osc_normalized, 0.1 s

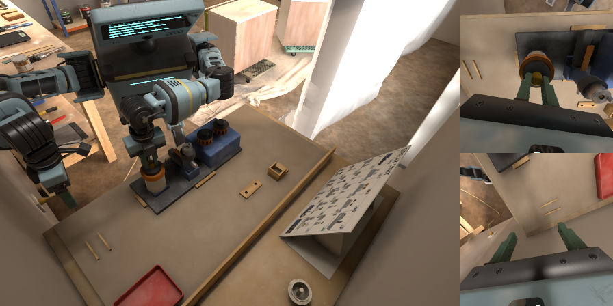R 578 -315 234, 1 0 -100, 98 19 0, 83. L 504 -94 175, 1 0 -100, -15 99 0, 21. Base. Camera 1095 -101 835, -61 30 -74, 39 92 5

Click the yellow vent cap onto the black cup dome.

[0.000, 0.000, 0.000, 0.000, 0.000, 0.000, -0.51, 0.000, 0.000, -0.006, 0.000, 0.000, 0.000, 0.82, 0.000, 0.000, 0.000]
